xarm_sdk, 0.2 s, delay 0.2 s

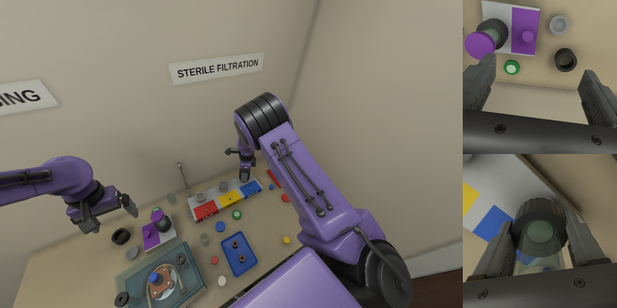R 522 -350 80, 0 -1 -100, 79 -62 0, 55. L 471 160 233, 0 0 -100, 7 100 0, 94. Base. Camera 122 -42 696, 63 -36 -69, -50 -87 0
right.set_servo_cartesian([522.1, -350.0, 80.4, 179.8, 0.3, 51.9])
right.set_gripper_position(494)
left.set_servo_cartesian([471.1, 160.2, 232.6, 179.9, -0.1, 175.8])
left.set_gripper_position(850)
base.move(0.0, 0.0, 0.0)

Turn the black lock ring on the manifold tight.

right.set_servo_cartesian([521.5, -348.5, 80.3, 179.8, 0.3, 41.3])
right.set_gripper_position(444)
left.set_servo_cartesian([470.8, 160.6, 232.6, 179.9, -0.1, 175.8])
